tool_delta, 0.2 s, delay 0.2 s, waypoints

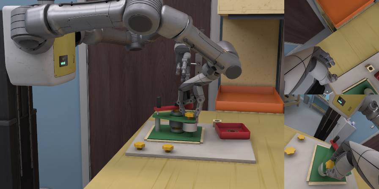R 164 304 1323, -1 100 0, -84 -1 54, 16, tips 15 28 134, 16 70 135, 7 49 67, -11 47 60. L 182 223 1678, -13 71 -70, -13 -71 -69, 30, tips 15 -27 135, 26 -74 136, 7 -74 135, -11 -43 71. Base. Camera 411, 0 18 98, 100 0 0

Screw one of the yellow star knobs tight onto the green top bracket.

R500501500500497607485t501512498i501491498m500500500r500500500 L500499500499500500500t500499500i500500500m500500500r500499499 B501500500
